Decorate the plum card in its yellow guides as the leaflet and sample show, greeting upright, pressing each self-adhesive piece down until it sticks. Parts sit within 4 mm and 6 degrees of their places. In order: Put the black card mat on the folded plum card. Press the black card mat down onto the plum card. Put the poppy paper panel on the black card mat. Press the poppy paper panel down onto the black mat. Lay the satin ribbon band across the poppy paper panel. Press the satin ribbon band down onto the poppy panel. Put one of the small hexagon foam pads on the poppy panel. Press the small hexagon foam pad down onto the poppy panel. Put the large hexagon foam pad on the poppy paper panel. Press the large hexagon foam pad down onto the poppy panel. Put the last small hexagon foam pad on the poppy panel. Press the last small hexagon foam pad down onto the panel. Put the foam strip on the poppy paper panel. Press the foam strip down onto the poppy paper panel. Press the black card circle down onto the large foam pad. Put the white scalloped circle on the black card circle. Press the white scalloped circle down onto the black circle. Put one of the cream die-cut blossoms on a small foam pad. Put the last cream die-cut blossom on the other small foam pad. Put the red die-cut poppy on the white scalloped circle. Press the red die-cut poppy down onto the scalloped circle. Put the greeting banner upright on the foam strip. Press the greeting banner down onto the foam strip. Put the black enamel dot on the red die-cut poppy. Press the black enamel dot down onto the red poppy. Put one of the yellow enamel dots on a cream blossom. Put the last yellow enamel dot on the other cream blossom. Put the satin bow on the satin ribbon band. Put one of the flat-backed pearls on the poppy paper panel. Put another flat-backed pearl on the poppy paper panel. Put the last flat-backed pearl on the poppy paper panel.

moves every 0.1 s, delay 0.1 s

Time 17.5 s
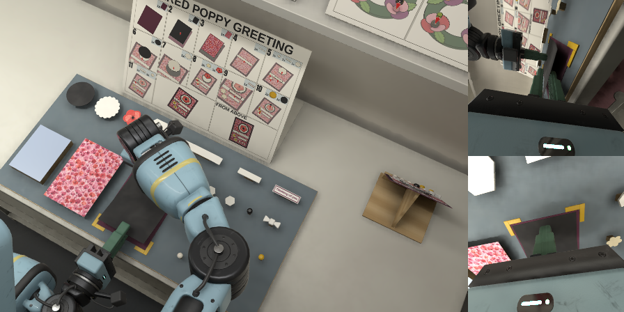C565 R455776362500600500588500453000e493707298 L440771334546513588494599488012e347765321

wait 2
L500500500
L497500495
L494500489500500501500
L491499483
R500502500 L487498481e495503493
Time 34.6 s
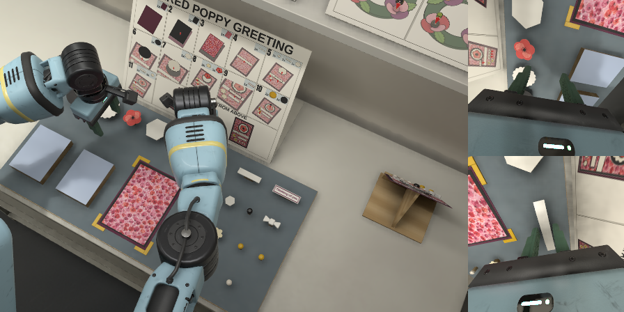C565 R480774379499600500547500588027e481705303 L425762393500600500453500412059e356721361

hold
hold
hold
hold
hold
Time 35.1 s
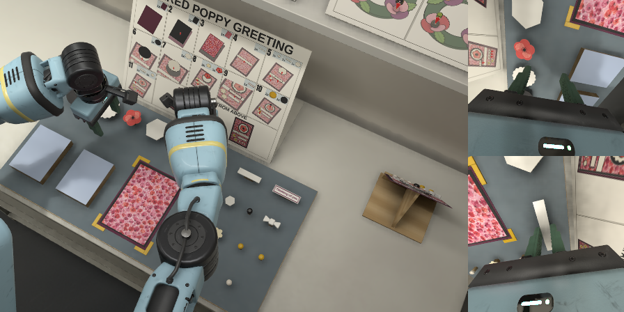C565 R480774379499600500547500588018e481705303 L425762393500600500453500412059e356721361

R500499500
R500498500
R500495500
R500492500
R500486500
R500480500
R495482495
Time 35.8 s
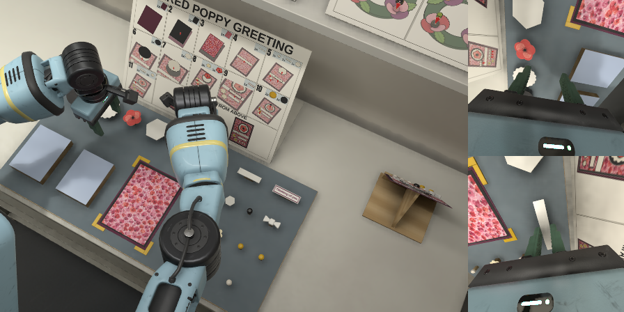C565 R480772379499600499547501588017e482704303 L425762393500600500453500412059e356721362

R488495487
R491500490
hold
hold
R506503507500500500511
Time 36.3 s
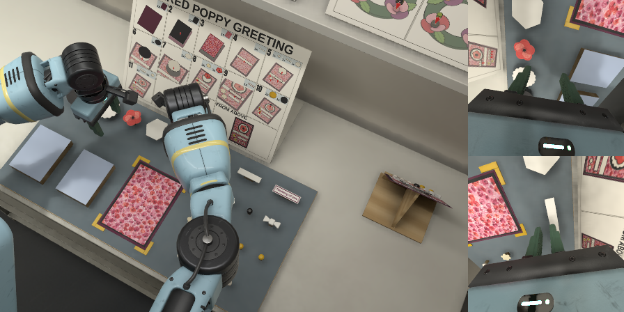C565 R477767376500600500547500588016e489702301 L425762393500600500453500412059e356721361

R512507512
R509510508
R503511503
R500510501
R500508500
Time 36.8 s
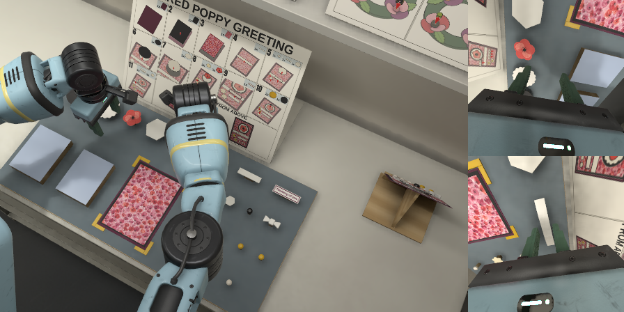C565 R480771379499600500547500588027e482704303 L425762393500600500453500412059e356721361

R500505500
hold
R500501500
R500500500500500500488
hold
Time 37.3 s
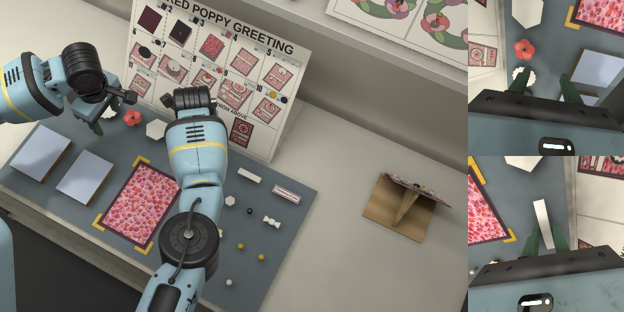C565 R480774379500600500547500588027e481705303 L425762393500600500453500412059e356721361

hold
R499500500
hold
hold
hold
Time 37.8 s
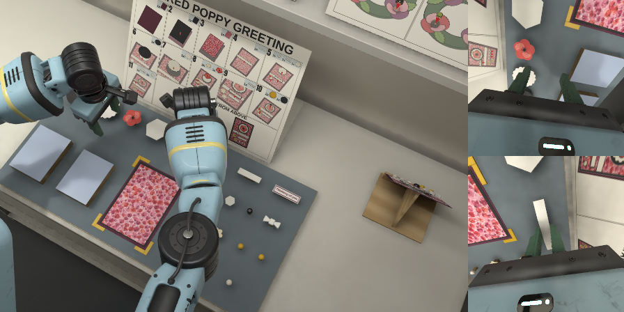C565 R480774379500600500547500588018e481705303 L425762393500600500453500412059e356721361

R500499500
R501498500
R501497500
R500496500
R500495500
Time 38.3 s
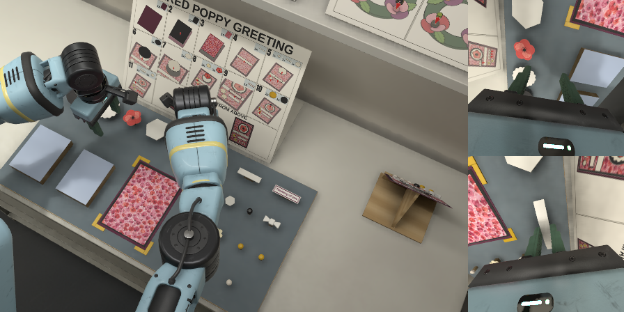C565 R480773379500600500547500588018e481705303 L425762393500600500453500412059e356721361

R500495500
R500496500
R500496500
hold
R500499500
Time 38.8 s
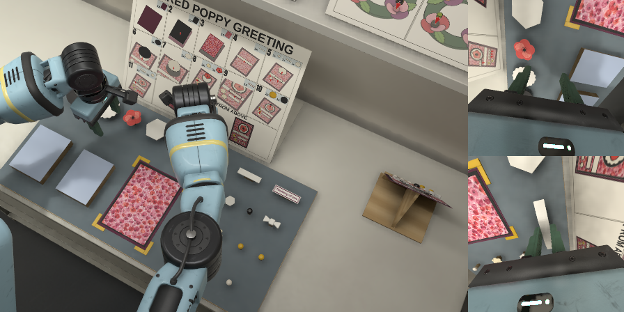C565 R480771379500600500547500588018e482704303 L425762393500600500453500412059e356721361

hold
hold
R491498492
R482497483
R478496477e529495487
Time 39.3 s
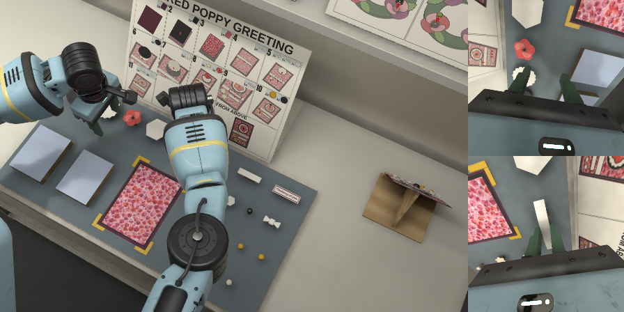C565 R477770377500600500547500588018e485704302 L425762393500600500453500412059e356721361

R474498473e525495488
R470499470
R469500469
R469500469 L500500500
R468501469
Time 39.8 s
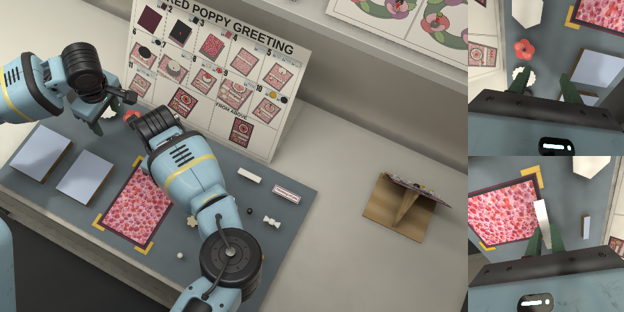C565 R463769362500600500547500588018e498702296 L425762393500600500453500412059e356721361

R468502469e506500496
R469505469e503501498
R472508472e501504498
R483506483
hold
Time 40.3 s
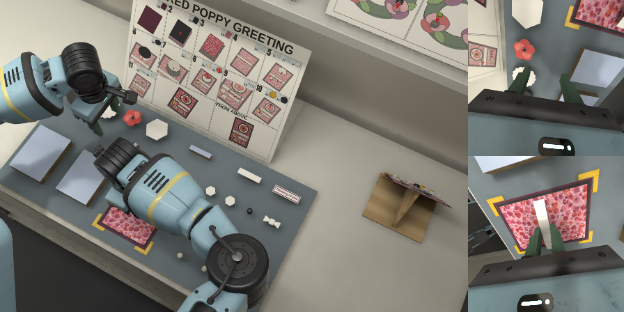C565 R447771346500600500547500588018e501703294 L425762393500600500453500412059e356721361

hold
hold
R500508501500500501500
R500514501
R500512500
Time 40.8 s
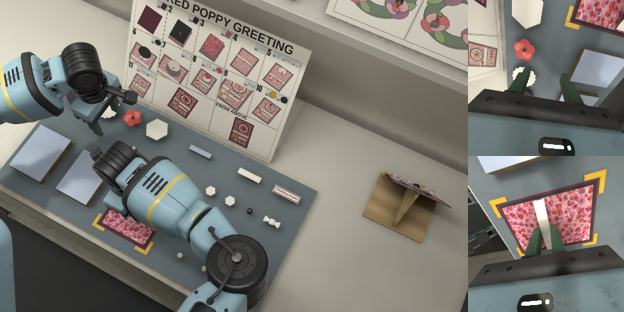C565 R447774346499600500548500588018e500705294 L425762393500600500453500412059e356721361

R500505501
R500502500
R500501500500500500505
hold
hold
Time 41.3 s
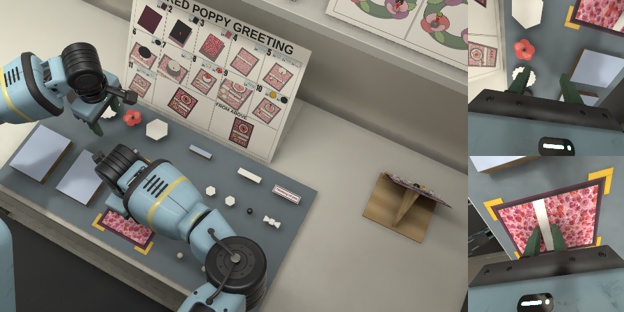C565 R447776346499600500548500588023e500707293 L425762393500600500453500412059e356721361

hold
hold
R499496500
R500492500
R500493500
R501497500
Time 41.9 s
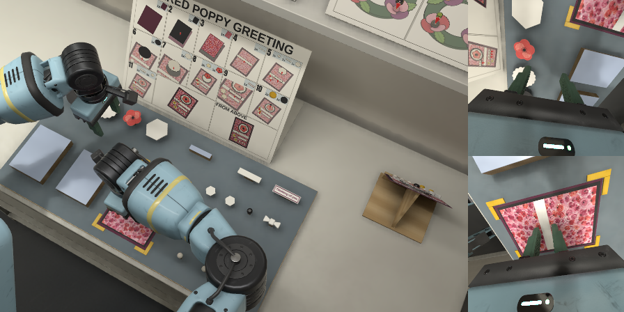C565 R446775346499600500547500588023e500706293 L425762393500600500453500412059e356721361

R500499500
R500499500500500500477
R500500500
hold
hold
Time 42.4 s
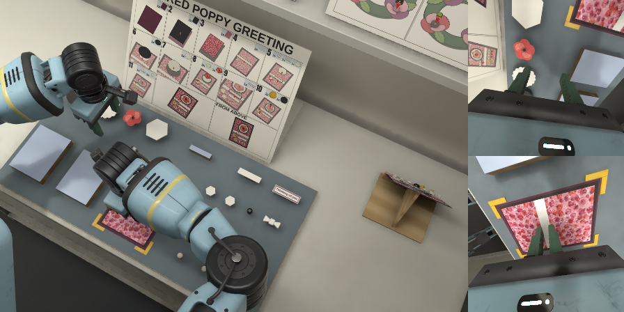C565 R446774346499600500547500588005e500705293 L425762393500600500453500412059e356721361

hold
R500503500
R500507500
R500509500
R500508500
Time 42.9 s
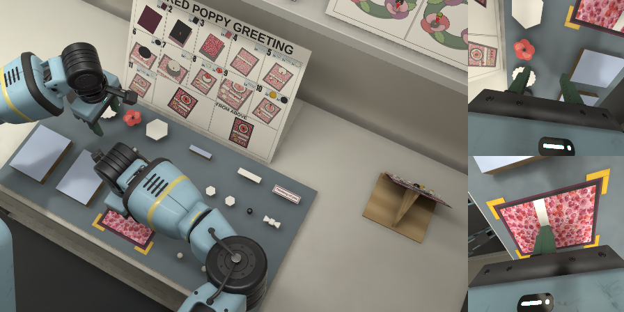C565 R447775346499600500548500588000e500706293 L425762393500600500453500412059e356721361

hold
hold
hold
hold
R500500500 L516504500
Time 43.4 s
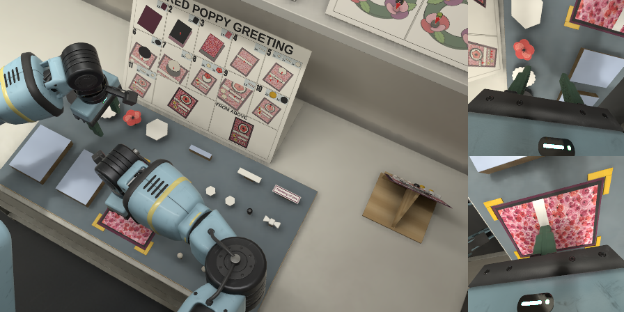C565 R447776346499600500548500588000e500707293 L425762393500600500453500412059e356721361

R497495501500501500500 L533509500
R483494509500507500500 L543511500
R470496516500513500500e471499518 L542510501
R476501512500511500500 L540509501501500500500
R491504505 L537509501
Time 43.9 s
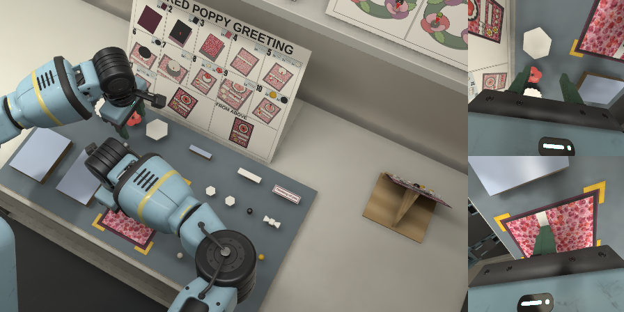C565 R440775349499600500556501583000e494707297 L441766393500600499453499412059e374718358

R500506500 L527506500
R501506499 L512502500
hold
hold
R500499500 L500501501
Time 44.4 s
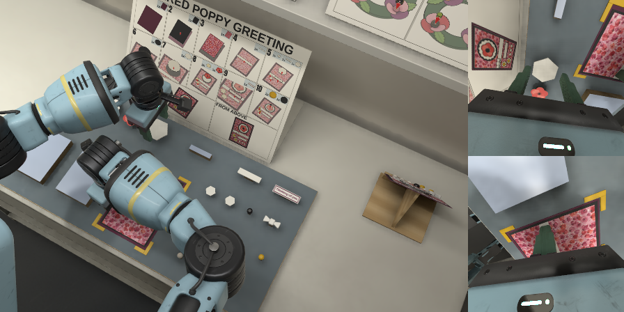C565 R438776351499600500559500580000e491708298 L452769393500600500453500412059e387714352

R501495500
R514493493500506500500
R530493484500514500500
R540498478500518500500
R541502478500518500500e535497475
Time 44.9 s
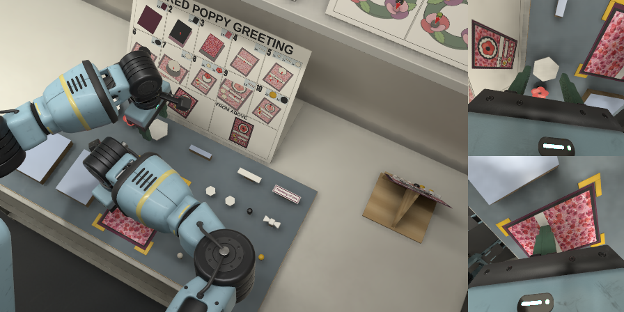C565 R444774348500600500567500574000e498707295 L452769394500600500453500412059e387714352

R527505485499512500500
R510505495499505500500
R500506499
R500506500500500500500
R500504500
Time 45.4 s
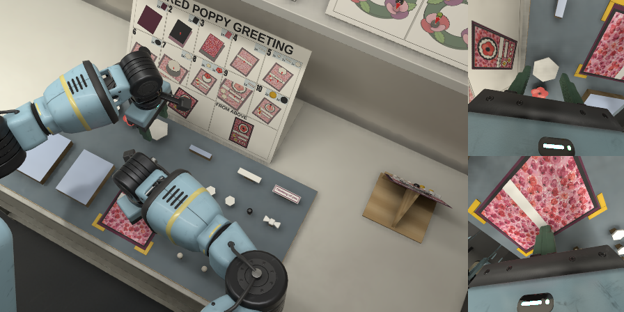C565 R455776341500600500579501561000e508707288 L452769394500600500453500412059e387714352

hold
R500494500
R501484500
R510481505500506500500
R521485509500512500530
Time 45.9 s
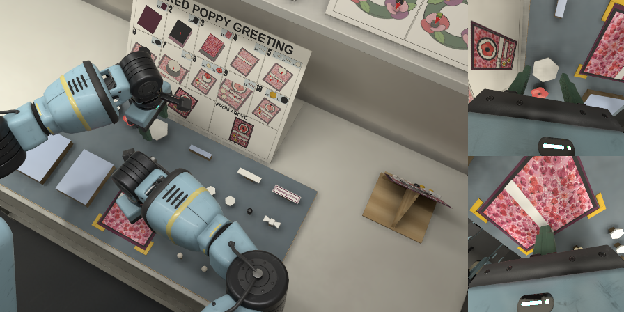C565 R456773341500600500579500561000e508706288 L452769394500600500453500412059e387714352

R528492512500516500500
R530497512500517500500
R529500512500517500500
R529501512500517500500
R529501512500516500500e503497497
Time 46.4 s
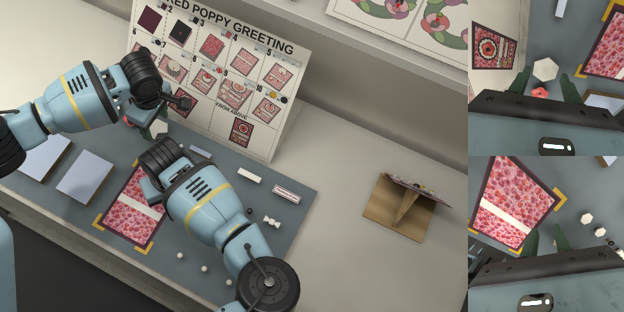C565 R469769347499600500593501537030e512704285 L452769394500600500453500412059e387714352

R529500512500516499500
R529500512500517499500
R528502511500517500500
R519501508500511500500
hold
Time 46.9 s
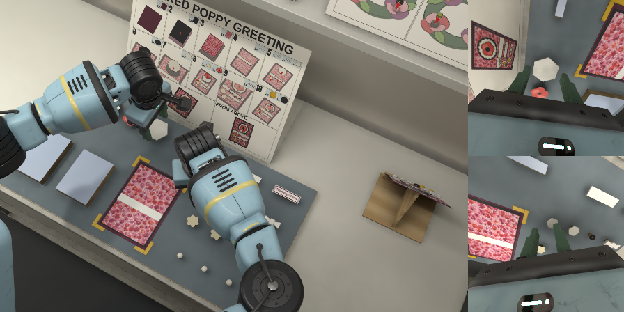C565 R485769353499600499600501507030e513703284 L452769394500600500453500412059e387714352

hold
R500500500
hold
R500505500
R500510500
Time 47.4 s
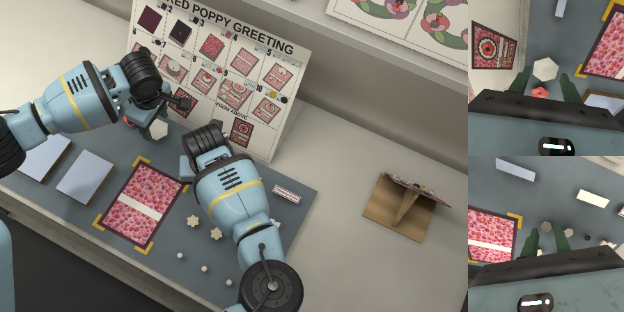C565 R487769354499600499600501503030e513703284 L452769394500600500453500412059e387714352

R499510500
R499506500501500500500
R500503500
hold
hold
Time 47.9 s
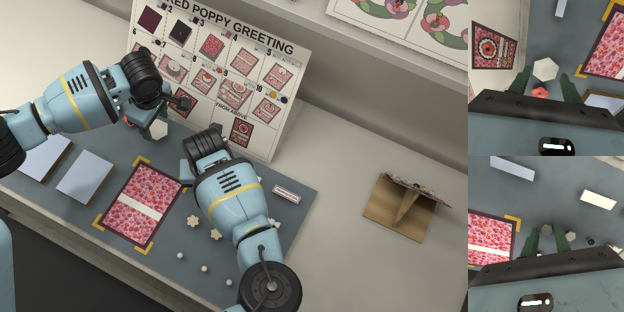C565 R486773354499600500600501503030e512705283 L452769394500600500453500412059e387714352

R500500500500500500487
hold
hold
hold
hold
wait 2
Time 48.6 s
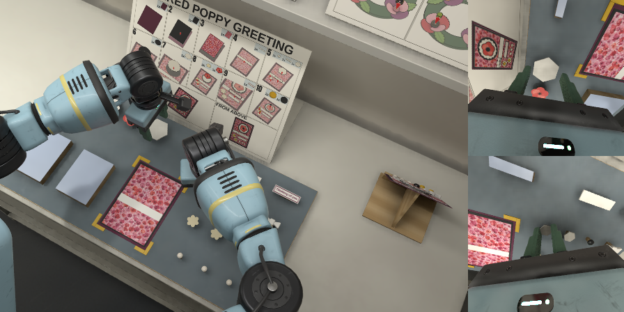C565 R487773354500600500600500503020e512705283 L452769394500600500453500412059e387714352

R499494500
R498487500
R484488497
R466495493e495496506
R454499491e491498510
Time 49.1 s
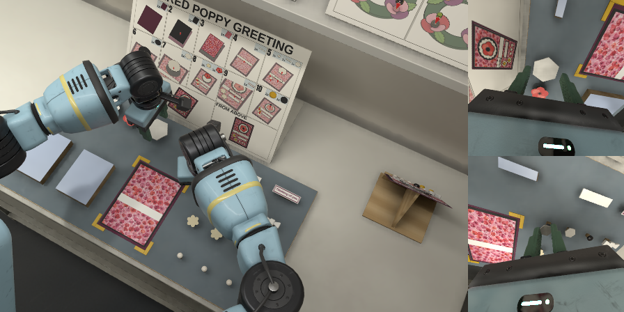C565 R484769354499600500600501503020e513704284 L452769394500600500453500412059e387714352

R452499491
R452500490
R452500490
R452500490
R452501490e480502515
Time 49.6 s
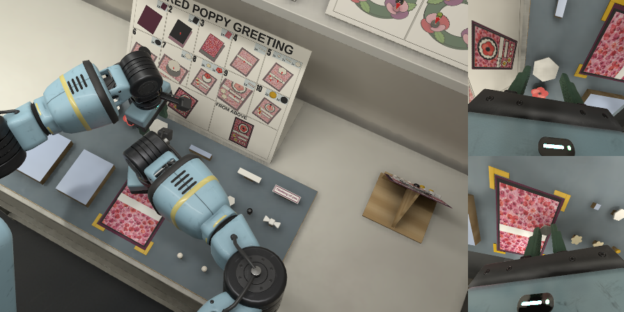C565 R459769349500600500600500503020e506705290 L452769394500600500453500412059e387714352

R452504491e477503515
R454509491e475507514
R468508493
R488504497
R499500500
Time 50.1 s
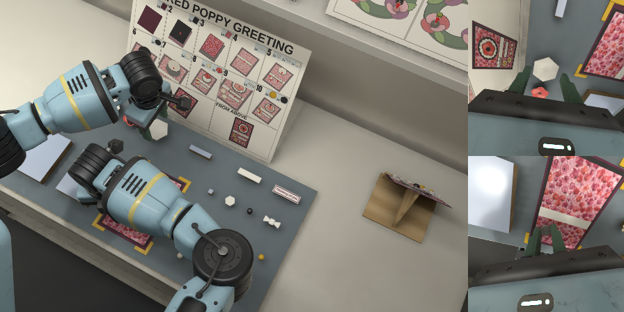C565 R435772344500600500600500503020e494707297 L452769394500600500453500412059e387714352

hold
R500501500
R500506500
R501512501
R501511501
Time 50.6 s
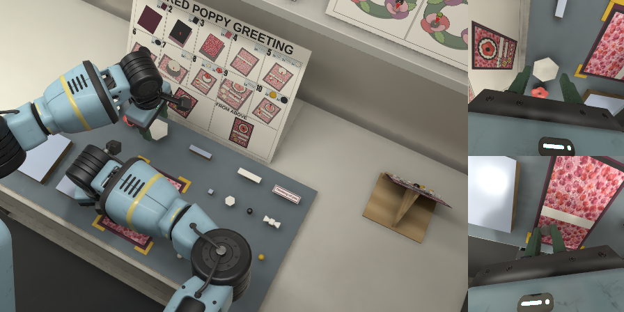C565 R435773344500600500600500503020e494708297 L452769394500600500453500412059e387714352

R500506500
hold
R500501500500500500510
R500501500500500500506
hold
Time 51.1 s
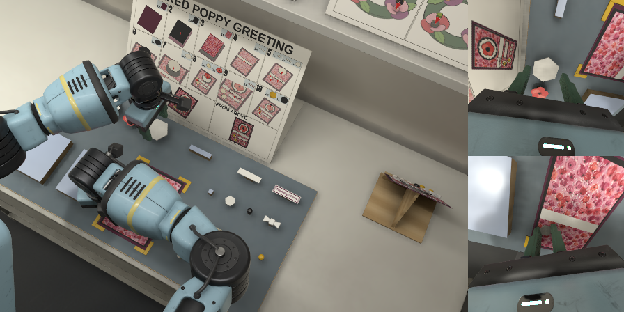C565 R435776344500600500600500503022e494710297 L452769394500600500453500412059e387714352

hold
hold
R500495500
R500490500
R500491500
R500496500
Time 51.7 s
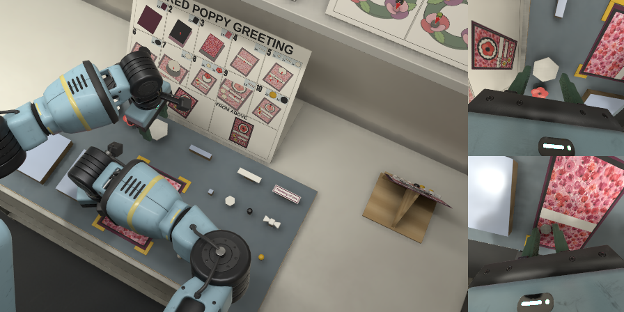C565 R435774344500600500600500503026e494709297 L452769394500600500453500412059e387714352

R500499500
hold
R500500500500500500474
hold
hold
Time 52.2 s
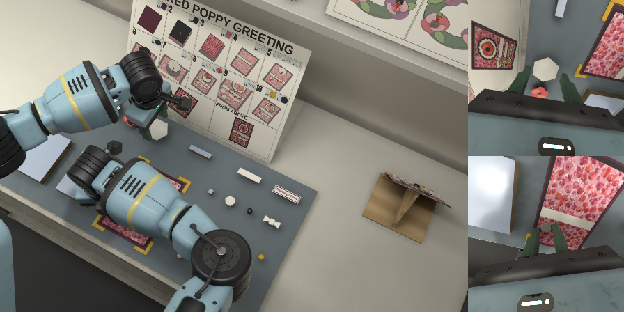C565 R435773344500600500600500503019e494708297 L452769394500600500453500412059e387714352

hold
hold
R500503500
R500506500
R500508499
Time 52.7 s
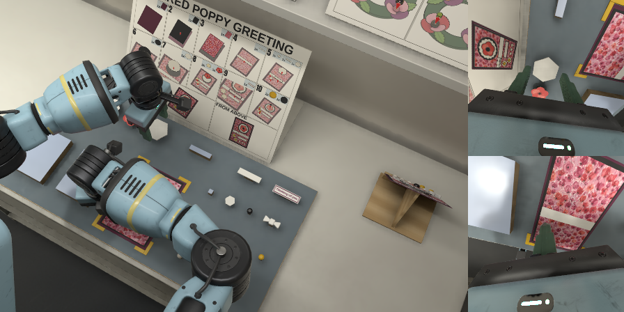C565 R435774344500600500600500503000e494708297 L452769394500600500453500412059e387714352

R500508500
R500505500
hold
hold
R500504500
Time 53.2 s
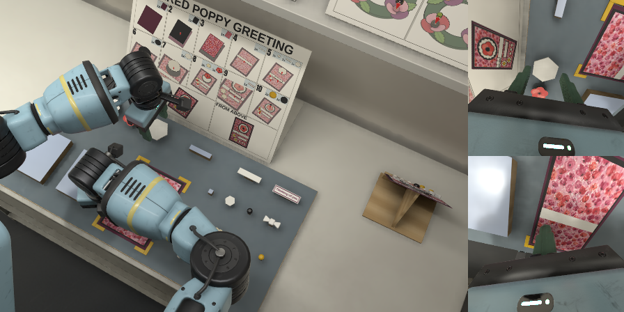C565 R435776344500600500600500503000e494710296 L452769393500600500453500412059e387714352

R500503500
R500495500 L500505500
R501486500 L500511501
R517482502e513487496 L500511501
R536486503500500500530e524487488 L500506500
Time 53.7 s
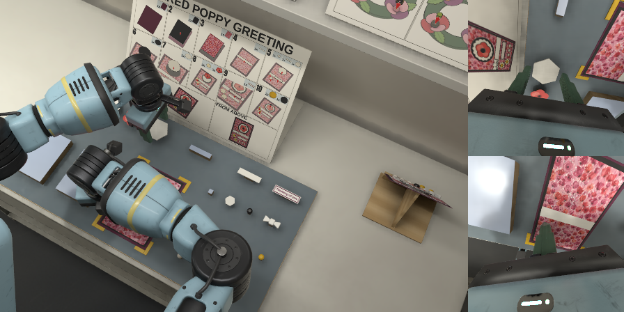C565 R435772344500600500600500504000e494709297 L452772394500600500453500412059e388714351

R547492503e528491483
R548497503e526495482 L501501500500500500490
R548499504e524496481
R547500504e521497482
R532500502
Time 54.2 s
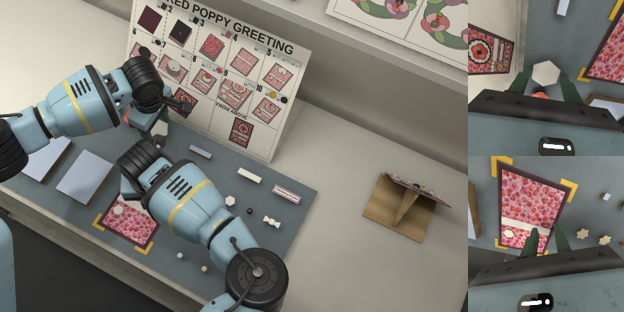C565 R460769346499600500600501503030e507704288 L452773394500600500453500412059e388715351

R513501500
hold
hold
hold
hold
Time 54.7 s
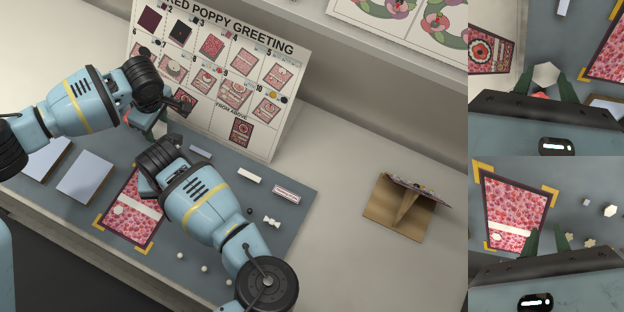C565 R466769346499600500600501503030e511704285 L452773394500600500453500412049e388715351

hold
hold
R520500501 L500494500
R540500503 L500488497
R549500503 L500490483
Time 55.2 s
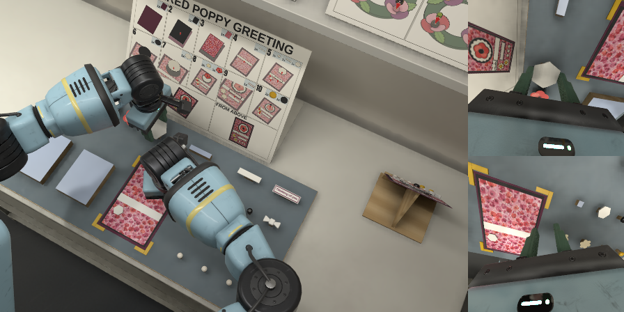C565 R472769346500600500600500503030e512704284 L452771394500600500453500412049e388715351

R547501503 L500497466
R547501503 L498500458
R545500503e509495490 L499499456
R530500502 L499500455
R512500501 L500501454499500500500e491515497
